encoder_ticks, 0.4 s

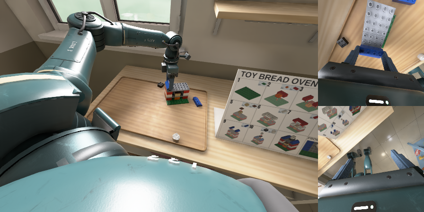R joints -21 137 35 106 -47 83 -143, 396 -264 329, 0 0 -100, 0 -100 0, 110. L joints 104 51 -115 82 -79 77 -14, 521 337 111, 0 -1 -100, -67 -74 1, 62. Torso joints 369. Base. Head 40 48. Camera 90 51 495, 52 43 -74, 64 -77 0
1814,3608,2449,3257,1516,2997,419,110,3227,2631,736,2986,1150,2922,1888,62,369,0,0,2048,2502,2591

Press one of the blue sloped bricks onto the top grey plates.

1814,3608,2449,3257,1516,2997,419,110,3222,2631,735,2985,1148,2916,1888,54,369,0,0,2048,2502,2591
